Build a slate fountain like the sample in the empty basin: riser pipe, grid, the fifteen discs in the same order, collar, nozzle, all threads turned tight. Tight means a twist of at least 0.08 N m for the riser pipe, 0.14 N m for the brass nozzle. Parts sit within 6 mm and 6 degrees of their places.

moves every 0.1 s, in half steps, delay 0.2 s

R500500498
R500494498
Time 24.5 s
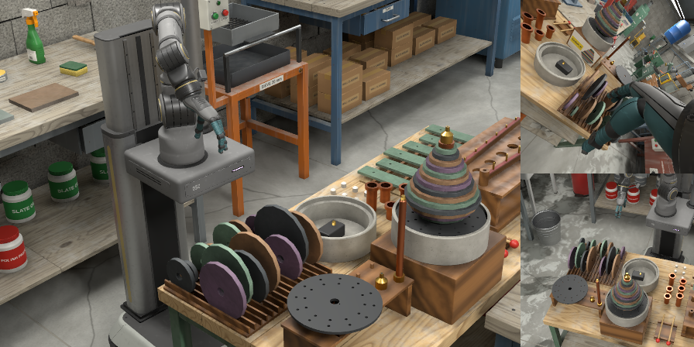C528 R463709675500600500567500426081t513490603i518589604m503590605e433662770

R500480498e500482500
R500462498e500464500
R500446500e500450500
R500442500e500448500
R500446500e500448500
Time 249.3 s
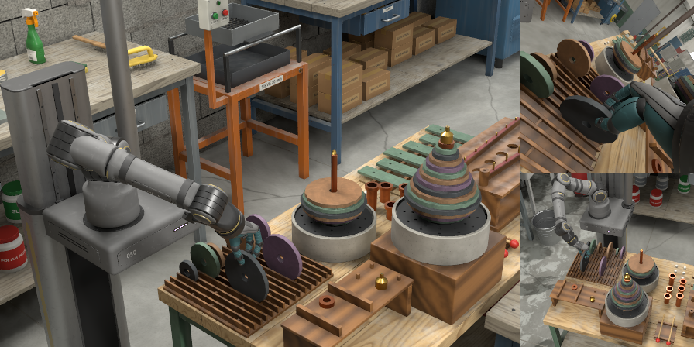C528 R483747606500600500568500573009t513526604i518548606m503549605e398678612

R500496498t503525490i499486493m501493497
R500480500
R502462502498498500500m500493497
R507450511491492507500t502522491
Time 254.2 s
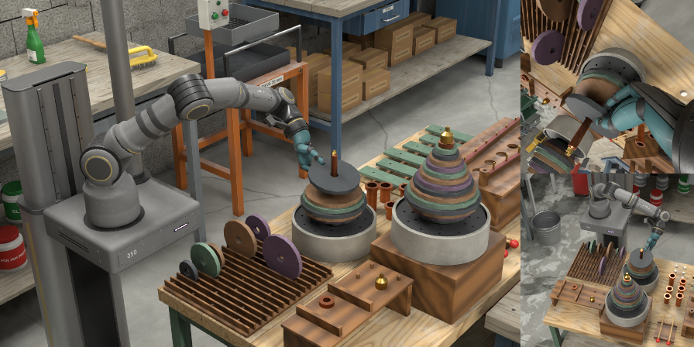C528 R529731677557502418499600501006t512528604i517547605m503547604e454676664

R498504498534500522500
R500504498526500517500
R500502498517500512500
hold
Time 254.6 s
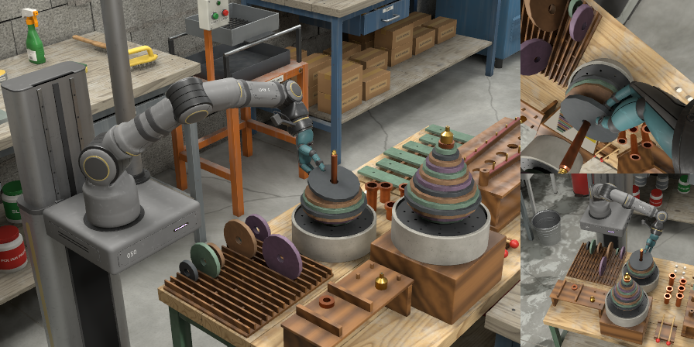C528 R529733677555527421485596522006t513529604i517547605m503548605e454676659

R498500498504500502500
Rm501491495
R498498498
hold
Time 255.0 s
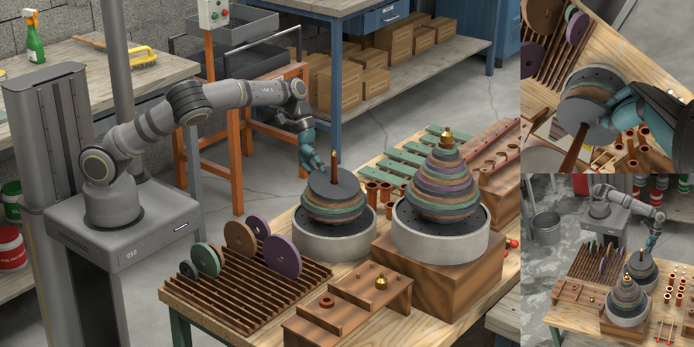C528 R530734677553536423480593529005t512530604i517548605m503549605e454677658

Rt501511496i500492497m500495498
Rt499500500i500499500m499500500
R498496498502498500500t500499500i500501500m499501500
Rt500498500i500501500m500501500
R498494498t500498500i500501499m500501499
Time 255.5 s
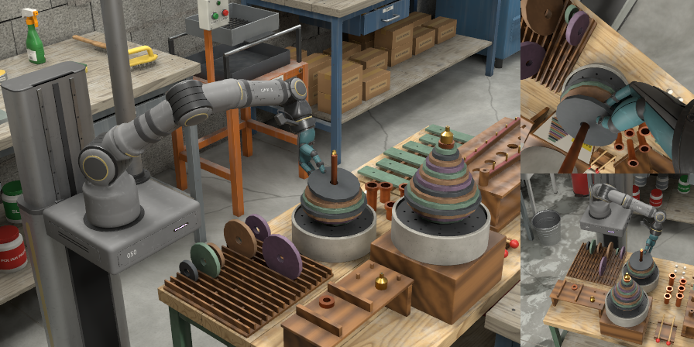C528 R529734677553536423480593529008t512530604i518550606m503550606e454677658

R498494500t500497500i500502499m500502499
R493492507t500491500i500508499m500508499
R486492517t500491500i500511499m500511499
R479490526i500510499m500510499
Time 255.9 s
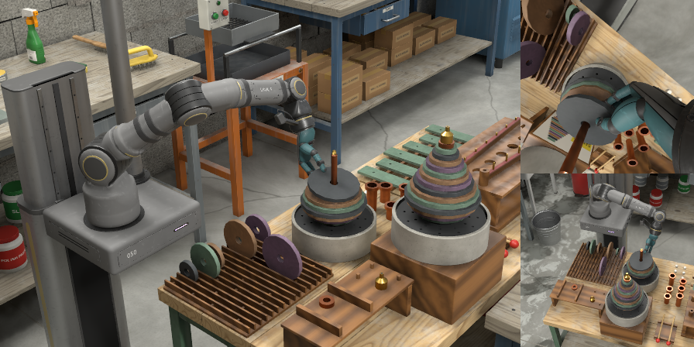C528 R529734677554536424479593530014t512527604i518553606m503554606e453677657

R477492530t500496500
R479486530500504500500i500499500
R479478528500508500500m500499500
R480468516502518500500m500497501
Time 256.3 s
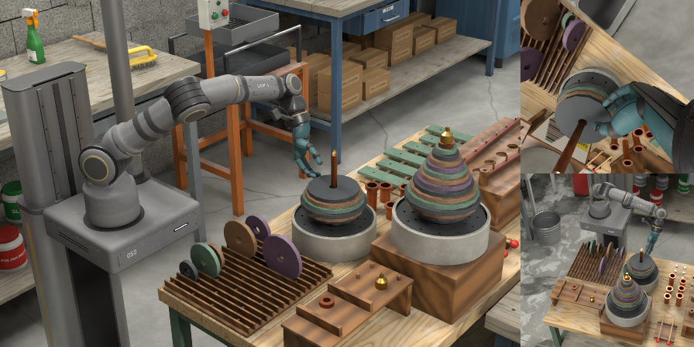C528 R526732682554536424479593530033t512519604i518564605m503565605e453675659

R480458500508530505500m500496501e503502510
R478462464517542508500i500499500m500497500e498500484
R472478421529548513500e485494446
R468494384539550514500e471488415
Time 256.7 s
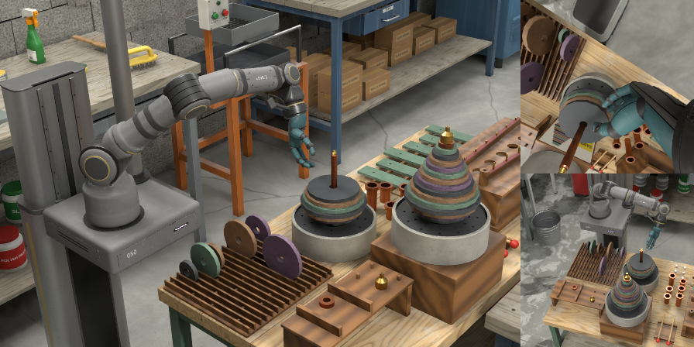C528 R522727684543539419482592534031t512518604i518561605m503562606e453675661

R465502370547550513500
R467506370549550509500
R468506378552550505500
R472506386552552501500
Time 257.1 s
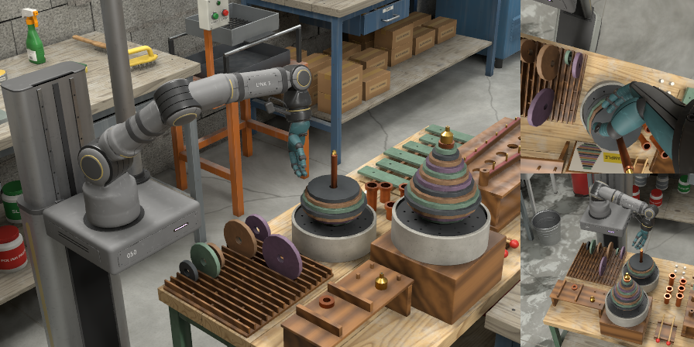C528 R516726665515560422489580559030t512518604i518561605m503561605e449673649

R473504397550552499500
R475504407551552495500e446516420
R478502417549552491500
R480502424550552485500
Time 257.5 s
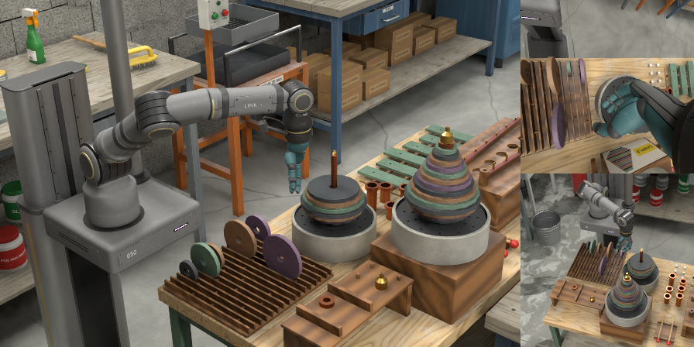C528 R510728647493582443511557581030t512518604i518561605m503561605e439673634

R479502427548550483500
R479502429546550479500
R479504433543550476500
R480514440537546476500
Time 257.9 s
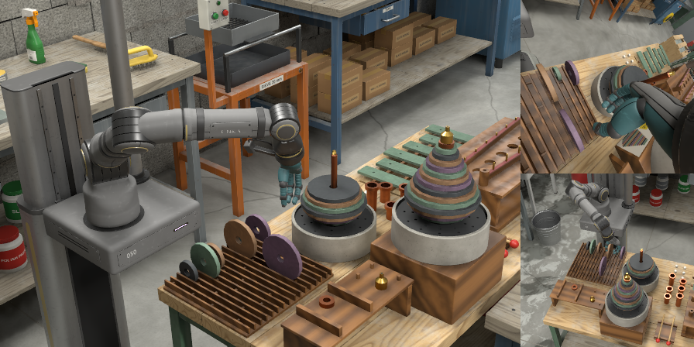C528 R507729635488596473541529586030t512518604i518561605m503561605e428676621

R483532450528536479500
R487548467520526484500
R492556481511514491500
R497546492
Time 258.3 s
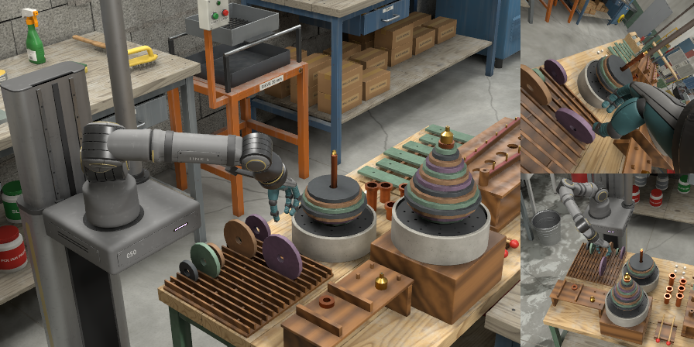C528 R504733625497600496565504576030t512518604i518561605m503561605e414679613

R498528498
hold
hold
hold
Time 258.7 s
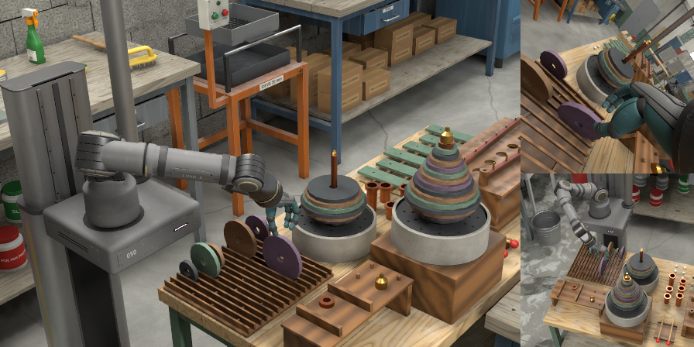C528 R503740624500600500568500573030t512518604i518561605m503561605e411683610

R500518502t501501500i500499500m500498500e501514494
R502536502t501504500i500496500m500495500
R502548504
R500546504i500497500m500495500
R500532504t500503500i500497500m500495500
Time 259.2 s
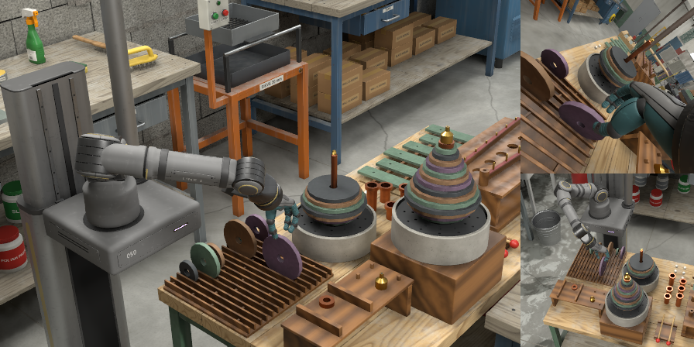C528 R503743624500600500568500573028t513519604i518560605m503559605e411685609

R498516502500500498500i500497500m500495500
Rt500503500i500497500m500495500
R498500498t500503500i500497500m500495500
Rt500503500i500496500m500495500
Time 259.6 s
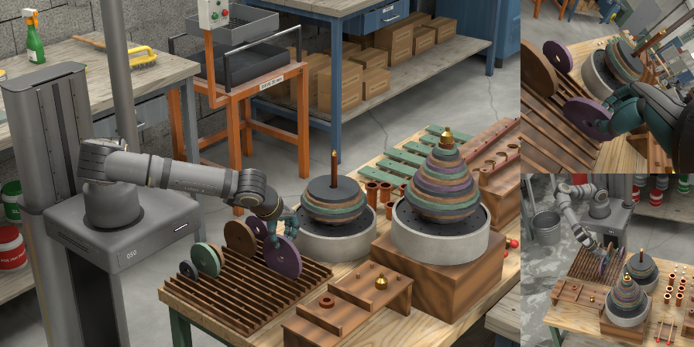C528 R504749625500600500568500573019t513523604i518555605m503553605e411687608

Rt500503500m500495500
Rt500503500i500496500m500495500
Rt500499500i500496500m500500499
Ri500496500m500501499
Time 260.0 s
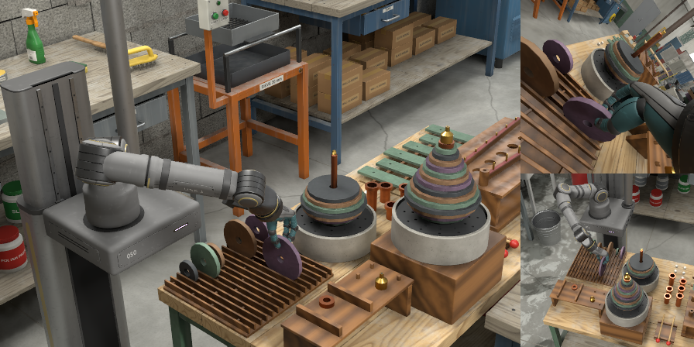C528 R503749625501600500568500573011t513526604i518551605m503548606e411687608

Ri500496500
Ri500496500
R500496500
R500482500t500508498i500496498m500498499
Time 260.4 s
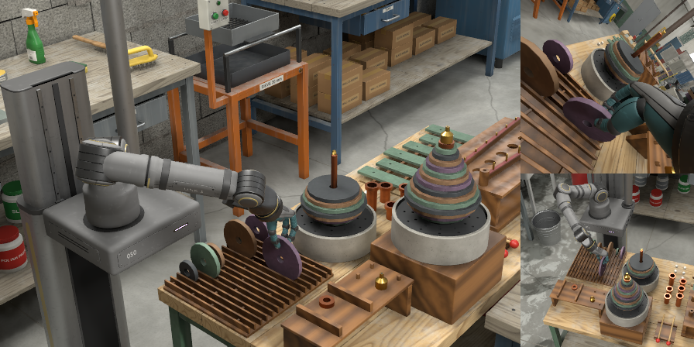C528 R503749625501600500568500573010t513525604i518547605m503548605e411687608

R502464500500500502500t501517495i499492496m501495498
R507448511493492507500t502523492i499488494m501493497
R514438524484484514500t502520492
R522430540472472521500t502520493i499487494m500493497
